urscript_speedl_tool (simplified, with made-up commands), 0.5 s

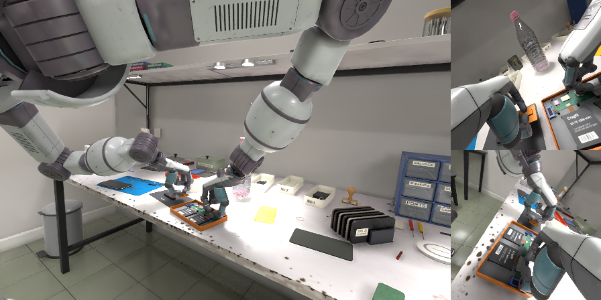R -29 350 743, -5 100 -3, -64 -1 77, 6, tips 24 39 134, 27 75 136, 9 56 79. L -165 327 864, 11 99 11, -62 15 -77, 0, tips 24 -45 133, 27 -72 137, 9 -56 79. Base. Camera 362, 1 16 99, 100 -4 0

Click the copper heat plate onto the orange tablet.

right: speedl(in_tool([-0.001, 0.000, 0.017, 0.00, 0.00, 0.00]), a=5)
right: rq_move(255)
right: set_thumb([0.000, 0.000, 0.000])
right: set_index([0.000, 0.000, 0.000])
right: set_middle([0.000, 0.000, 0.000])
left: speedl(in_tool([0.000, 0.000, 0.000, 0.00, 0.00, 0.00]), a=5)
left: rq_move(255)
left: set_thumb([0.000, 0.000, 0.000])
left: set_index([0.000, 0.000, 0.000])
left: set_middle([0.000, 0.000, 0.000])
set_base([0.000, 0.000, 0.000])
